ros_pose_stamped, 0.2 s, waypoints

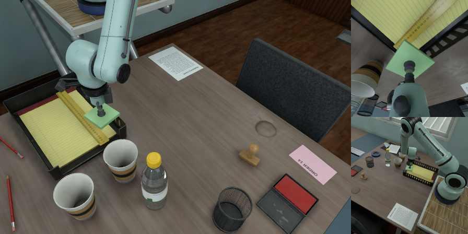R 658 -307 102, 0 0 -100, -88 47 0, 0. Camera 1178 -492 673, -48 46 -74, 65 76 5
pose: {position: {x: 0.6581, y: -0.3073, z: 0.1018}, orientation: {x: -0.515, y: 0.857, z: -0.002, w: 0.000}}
gripper: {position: 0.0000}

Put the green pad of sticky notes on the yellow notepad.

pose: {position: {x: 0.6279, y: -0.3523, z: 0.1018}, orientation: {x: -0.484, y: 0.875, z: -0.001, w: 0.000}}
